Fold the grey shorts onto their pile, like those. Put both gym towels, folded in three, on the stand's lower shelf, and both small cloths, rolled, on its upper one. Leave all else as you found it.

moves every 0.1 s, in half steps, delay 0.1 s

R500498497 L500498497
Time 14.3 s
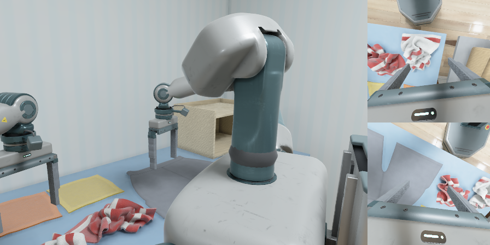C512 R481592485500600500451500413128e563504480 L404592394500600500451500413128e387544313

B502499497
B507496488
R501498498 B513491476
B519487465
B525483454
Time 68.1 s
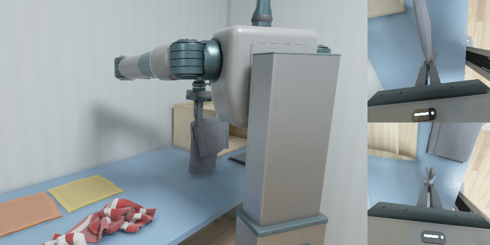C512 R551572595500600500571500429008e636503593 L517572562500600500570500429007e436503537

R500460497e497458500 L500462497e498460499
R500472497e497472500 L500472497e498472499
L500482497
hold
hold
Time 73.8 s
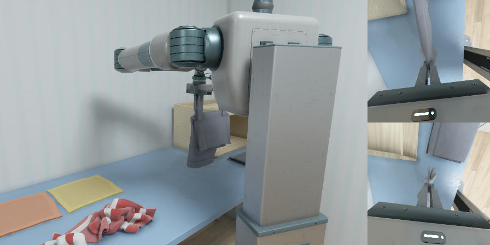C512 R551566595500600500571500429008e636495593 L517565562499600500570500429007e436495537

hold
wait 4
B500498499
B502490498
R501496498 B504479497
B506467496
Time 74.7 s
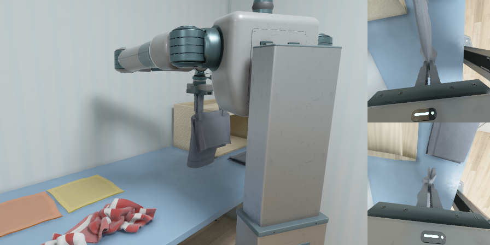C512 R552566595500600500571500429008e638495593 L517565562500600500570500429007e438495538

B507457493
B509448492
B510442491
B510438490
B510436490
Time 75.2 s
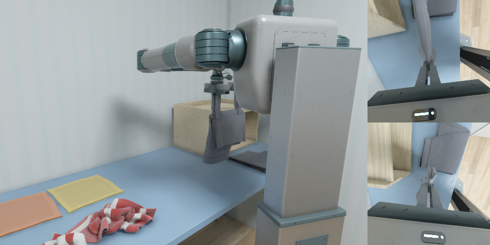C512 R578565607500600500569500427008e663495603 L543565575499600500568500427007e462495552

B510436490
B510438490
B510443491
R500498497 B509450492
L495498496 B507458493
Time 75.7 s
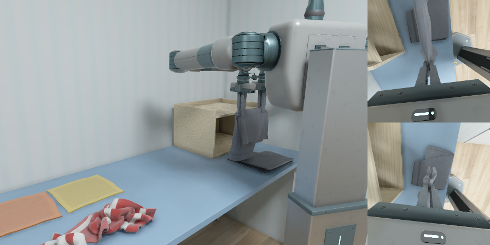C512 R615565622500600500566500425008e699495614 L579565591499600500566501425007e496495571

B505468495
B503480497
B501492498
hold
hold
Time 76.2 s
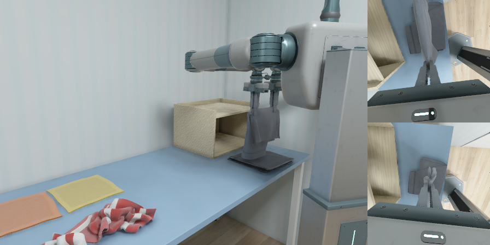C512 R632566628499600500565500424008e715495619 L595565597499600500564501424007e511495578

hold
hold
hold
hold
hold
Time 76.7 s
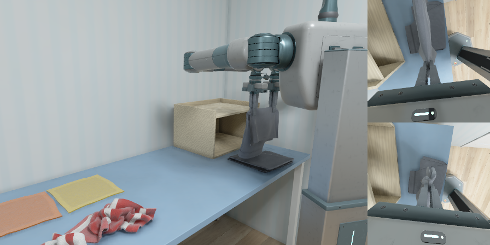C512 R631566628500600500565500424008e715495619 L594565597499600500564500424007e511495579

hold
hold
hold
hold
hold
